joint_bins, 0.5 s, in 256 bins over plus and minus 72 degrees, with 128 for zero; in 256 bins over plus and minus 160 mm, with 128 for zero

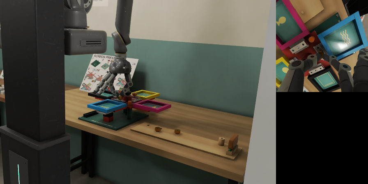R joints -2 48 14 122 -51 18 -95, 468 110 941, 0 -1 -100, -85 53 0, 4, tips 0 -15 175, 30 118 163, 0 12 178, -30 118 163. Torso joints 975. Base. Camera -595 -775 1267, 79 57 -22, 59 -80 5

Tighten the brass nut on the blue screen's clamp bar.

115 127 114 127 174 122 203 0 128 131 126 128 123 131 128 124 125 128 121 133 128 128 128 128
